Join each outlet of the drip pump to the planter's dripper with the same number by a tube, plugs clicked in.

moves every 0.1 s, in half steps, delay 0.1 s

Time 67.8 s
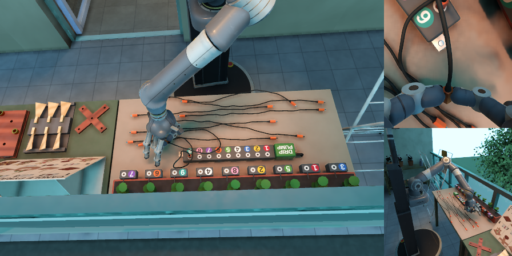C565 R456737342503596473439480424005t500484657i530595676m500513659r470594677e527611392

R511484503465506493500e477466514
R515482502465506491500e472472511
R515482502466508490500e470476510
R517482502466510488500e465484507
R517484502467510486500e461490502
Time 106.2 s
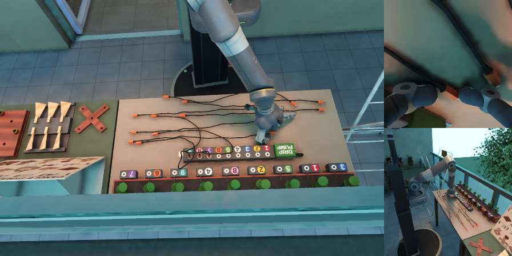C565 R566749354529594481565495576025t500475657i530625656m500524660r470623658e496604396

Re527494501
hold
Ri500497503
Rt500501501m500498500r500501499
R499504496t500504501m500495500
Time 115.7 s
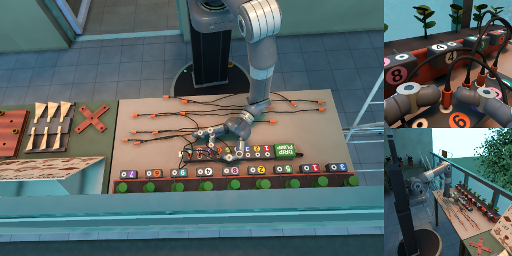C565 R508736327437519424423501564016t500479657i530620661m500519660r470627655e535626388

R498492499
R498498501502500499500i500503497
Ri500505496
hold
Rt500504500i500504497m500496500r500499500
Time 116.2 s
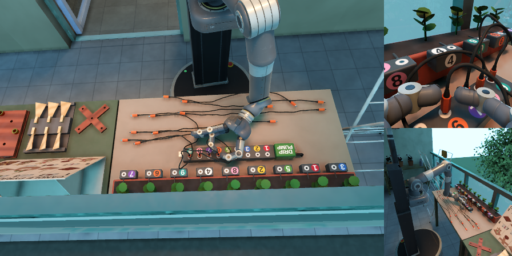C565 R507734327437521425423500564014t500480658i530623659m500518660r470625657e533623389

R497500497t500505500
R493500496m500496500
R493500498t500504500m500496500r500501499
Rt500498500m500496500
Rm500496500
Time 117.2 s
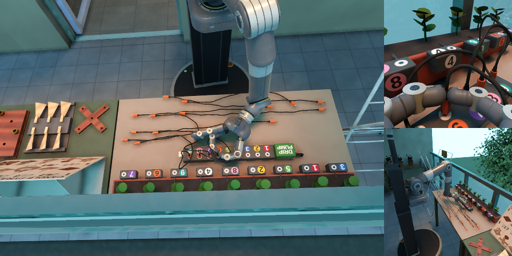C565 R507734327437521425423500564000t500485657i530615665m500509658r470620661e533623389

R503516503i500497502r500492506e497514495
R502520506t500517489i500499500m500476484r500492506
R502524506t500517489i500501499r500492505
R504530507m500475483r500492505
R504534507r500492505
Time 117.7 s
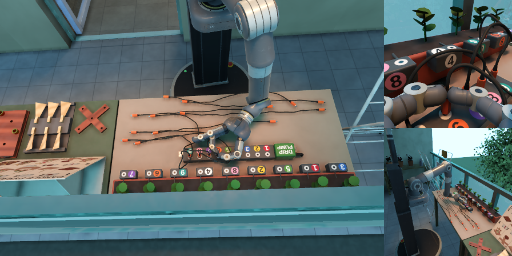C565 R507735327437520425423500564000t500486658i530604673m500509659r470608669e533624388

R504538509t500517489r500492505
R504540509
hold
R504540509504502499500
hold
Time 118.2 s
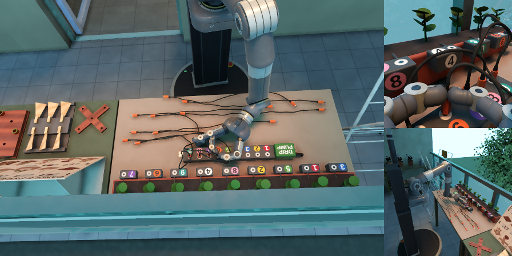C565 R507735327437519424423501564000t500487658i530603673m500510659r470600675e533625388

hold
R505524511
R505510511
R505514505
R502520501
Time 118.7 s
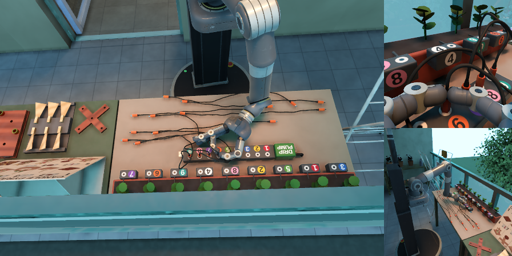C565 R507735327437521425423500564000t500486658i530603673m500509659r470600675e534624388

R501526502
R499532502
R500538506
R502542508e500530492
R502544508
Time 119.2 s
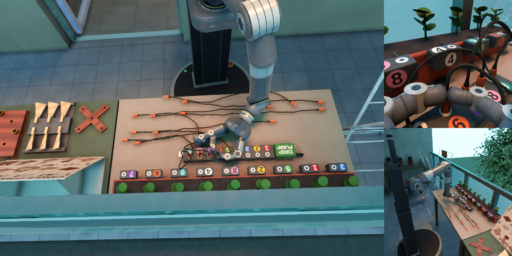C565 R507735327437519424423500564000t500487658i530603673m500509659r470600675e535626388

R499546504
R499546504
hold
hold
R499524502t500516489i500503498m500477485r500502499
R501506502t500507494i500513491m500489493r500512493
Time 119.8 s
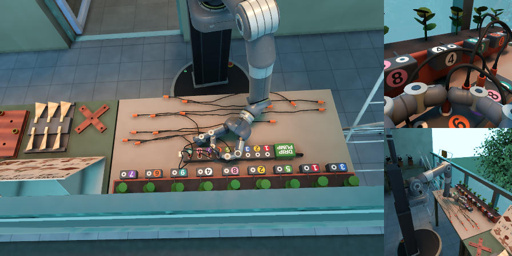C565 R507735327437519424423500564000t500487658i530603673m500510659r470600675e534626388

R500502500t500497499i500520485m500503500r500515490
R500500500t500494500i500518487m500508501r500520485
R498500501t500493500m500510502r500515488
R497498497t500494500m500509502r500511491
R498498499t500497500i500505495m500503501
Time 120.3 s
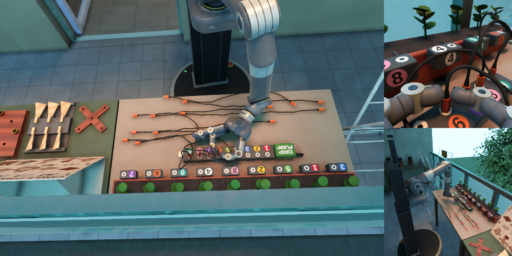C565 R507735327437521425424500564010t500482658i530619662m500515659r470620661e534624388

Rt500499500i500504496
Rt500501500m500499500
hold
hold
hold
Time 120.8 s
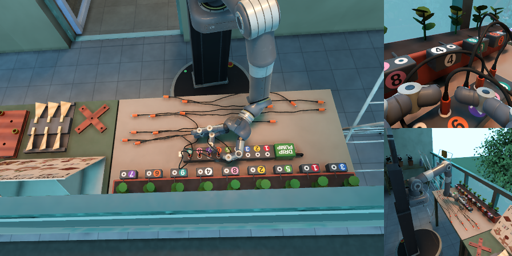C565 R507735327437521425424500564014t500480657i530625657m500518660r470624657e534624389

R500502500
R500504500
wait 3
R499500498t500504500m500495500
hold
Rt500504500m500495500
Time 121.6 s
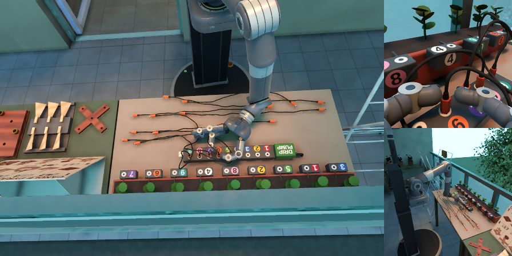C565 R507735327437521425424500564014t500480657i530625657m500518660r470624657e534624388

Rt500501500m500495500
Rt500498500m500495500
Rm500495500
R500506500t500505498i500497503m500493496r500497502
R501514502t500510496i500493506m500488492r500493506
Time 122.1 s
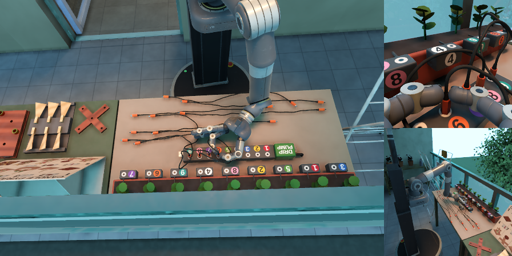C565 R507735327437521425424500564004t500482658i530625657m500510661r470624657e534624388

R501518504t500511495i500493506m500487491r500493506
R501522504t500511494i500492506m500484490r500492506
R501528504t500512493i500492506m500482488r500492506e498522492
R502532506t500513493i500492506m500479487r500492506
R502534506t500515492i500492505m500477485r500492505
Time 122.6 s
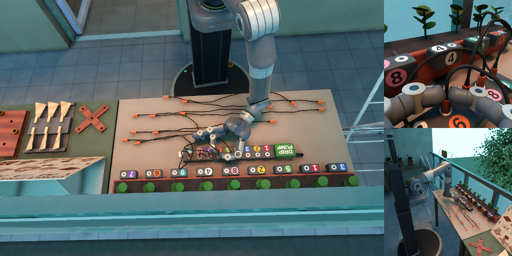C565 R507736327437520425423500564001t500485657i530616664m500509659r470616664e534626388

Rt500516491i500492505m500475483r500492505
Ri500492505r500492505
R500534506t500516491i500492505r500492505
Ri500492504r500492504
hold
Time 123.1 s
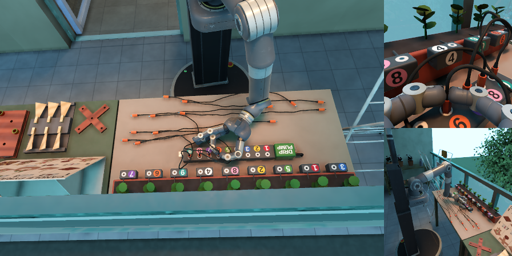C565 R507736327437520425423501564001t500486656i530603672m500510659r470603672e533625388

R500532506i500496502r500495502
R502526506i500496502r500496502
R501516504
R501508502
R500502500
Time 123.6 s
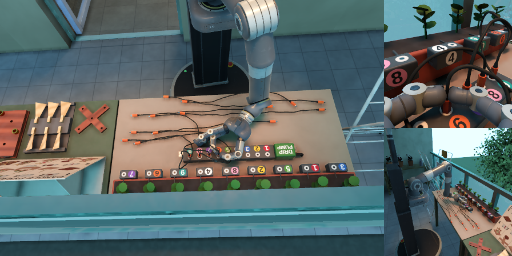C565 R507736327437521425423500564000t500486657i530595676m500509659r470595676e533625388

R500500500
hold
hold
R500504500t500513492i500503498m500477485r500503499
R500506500t500504497i500514492m500490493r500514492
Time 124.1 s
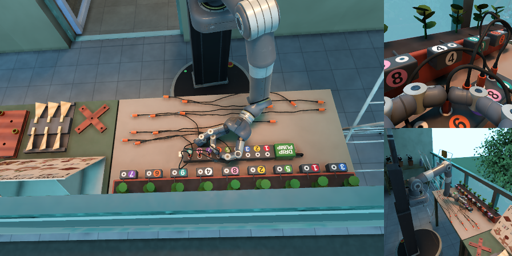C565 R507735327437521425423500564000t500486657i530595677m500509659r470595676e533624388

Rt500494500i500522487m500506499r500517491
R500506500t500490501i500521487m500512501r500525483
Rt500489501i500516489m500514501r500517488
Rt500490503i500511491m500512502r500513489
Rt500496501m500508501r500505495
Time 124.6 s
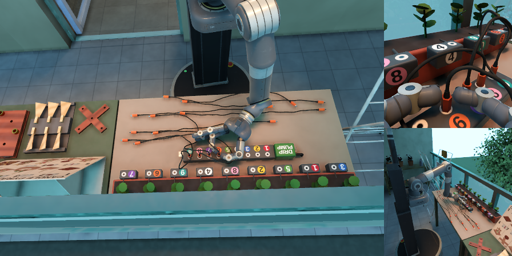C565 R507736327437521425423500564017t500479657i530618662m500519660r470620661e534625388

Rr500502498
Rt500501500i500504497r500504496
Rt500501500m500501500r500505495
Rt500501500i500503497r500506494
R503500505t500501500i500501499m500499500r500506494
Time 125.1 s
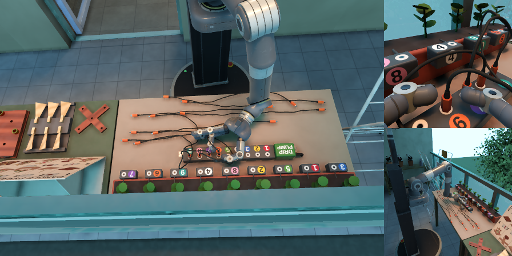C565 R507736327437521425423500564027t500475658i530623658m500526660r470623658e534625388

R509498510m500498500r500506494
R515498517r500505494
R520496522m500498500r500503496
R532492529501500498500m500498500r500501499e517488510
R544486534502504493500r500499500e514476513
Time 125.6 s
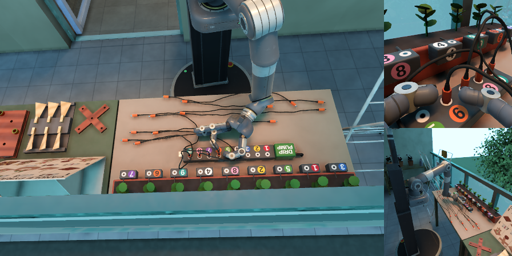C565 R510736330437521425423500564024t500476658i530625656m500523660r470626656e537624389

R554480533508508481500e503456518
R559476530511512472500r500502498e487438522
R557478529513514470500e476438521
R555482527515514469500
R550486526514514467500
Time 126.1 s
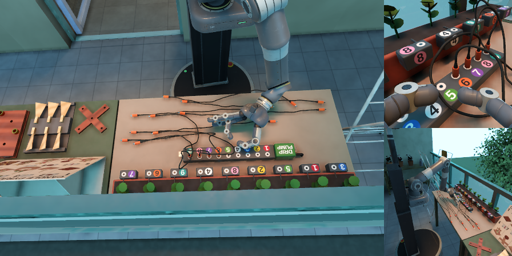C565 R525731340437538432430508570022t500476658i530625657m500522660r470622660e536611394

R548490527514514467500
R544494526514514467500
R542496526516514467500e457468511
R538496527516514467500e453472510
R536496526514514467500e457476511
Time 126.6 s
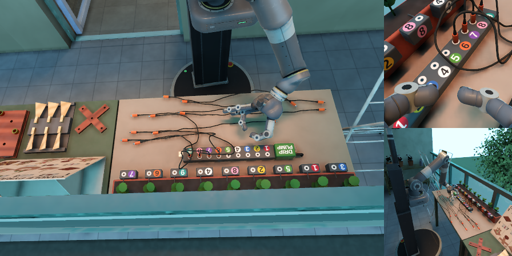C565 R539729348445565448444518581022t500476658i530625657m500522660r470623659e527599399

R535498524515514469500e457478511
R535500524514514467500e456482507
R533500524514514467500e452484506
R531500525516514467500
R531500523516514467500
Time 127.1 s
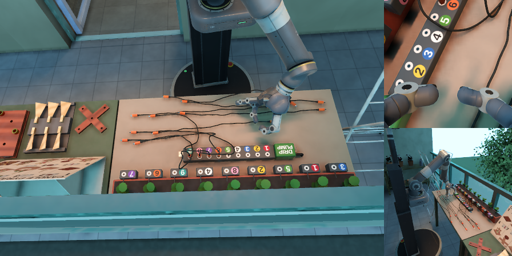C565 R549729356462585464462521590022t500476658i530625657m500522660r470623659e516594401

R530500521514514467500
R528502522514512467500
R526506522514512467500
R526508520514514467500e441514495
R526510520514514467500e438520493
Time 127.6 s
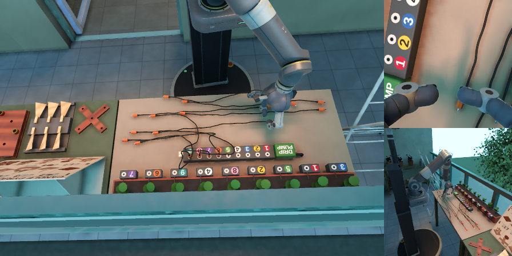C565 R559729363487597480480517596022t500476658i530625657m500522660r470623659e503592403

R523512519514514467500e438526491
R521516517514514467500
R521522515514514467500
R516528512514512467500
R508530508514512467500
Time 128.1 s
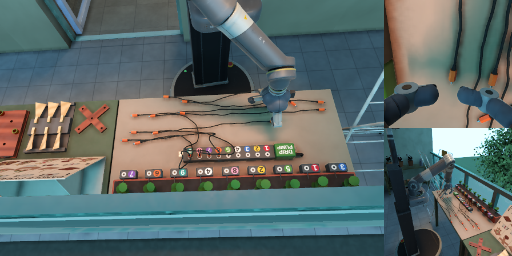C565 R566733368515599493498507600022t500476658i530625657m500522660r470623659e487600400

R501532504511510472500
R498528501506506484500
R500522500502504493500
R500512500501502498500
hold
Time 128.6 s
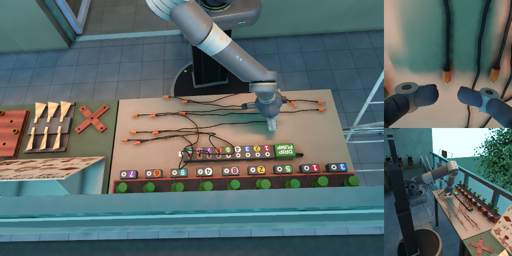C565 R568740369534594499506499600022t500476658i530625657m500522660r470623659e475611398

R498500501
hold
hold
hold
R500508500
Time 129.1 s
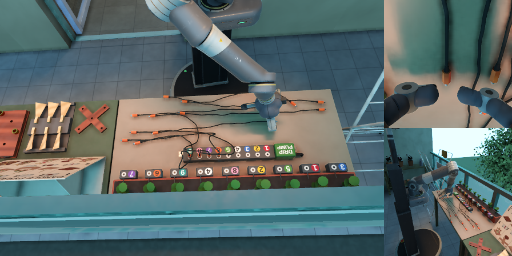C565 R568741369534594500507498600022t500476658i530625657m500522660r470623659e474612398

R502516499500498500500
R502526499
R502530499500498500500
R502526499500498500500
R500522500
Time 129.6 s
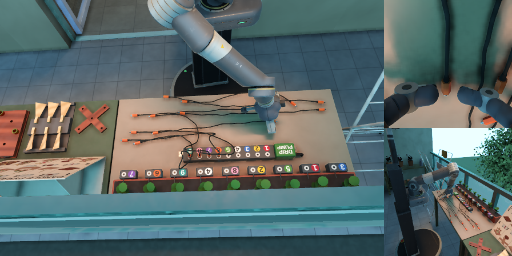C565 R568747369534594500505498600022t500476658i530625657m500522660r470623659e476615395

R500516500e497516495
R500510500e495514497
Re499504498
Ri500498502
Rt500499501i500497502
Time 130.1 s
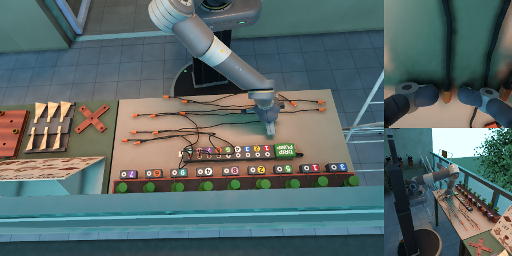C565 R568749369534594501505498600022t500477657i530626655m500522660r470623659e475619394

Ri500497503
Rt500503501m500496500r500502498
Rt500504501i500498502m500495500
R500502500m500495500
R501502502t500503501m500495500
Rt500503500m500495500
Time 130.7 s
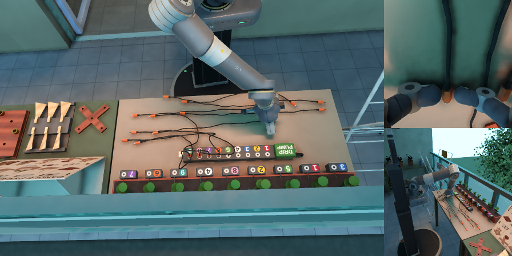C565 R568749369534594501505497600014t500480657i530626655m500517660r470622659e475619394

Rt500503500m500495500
Rt500503500m500495500
Rt500503500m500495500
R500502500t500501499i500496503m500495497r500501499
R500498500i500494505m500496497r500500499
R500492500t500503499i500493506m500494497r500499500
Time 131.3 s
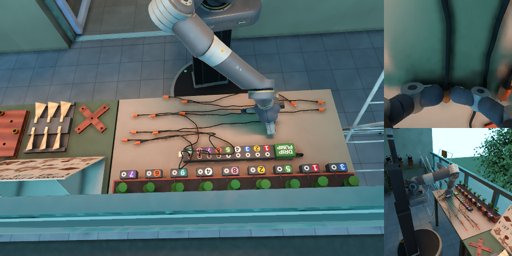C565 R568749369534594501505497600006t500483658i530626656m500512661r470622659e476619394

R500482500498498499500t500504499i500495504
R496474499498498501500t500505498i500495504r500501499
R487464497496498507500i500494505m500494497r500502498
R483458496493494514500t500505497i500494504m500492496r500501499
R476462494490490523500t500506497i500493505r500499500
